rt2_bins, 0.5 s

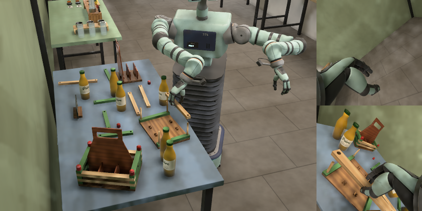R 664 -22 136, 0 0 -100, 65 -76 0, 15, tips 13 24 105, 17 52 105, 4 52 106. L 472 446 162, 0 0 -100, -70 -72 0, 34, tips 13 -16 104, 18 -63 106, 3 -63 105. Base. Camera 2025 229 1019, -81 -20 -54, -24 97 -1

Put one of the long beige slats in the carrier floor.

0 128 128 117 128 128 128 254 128 128 128 128 128 128 128 128 128 128 128 128 128 128 128 146 128 128 128 128 128 128 128 128 128 128 128 128
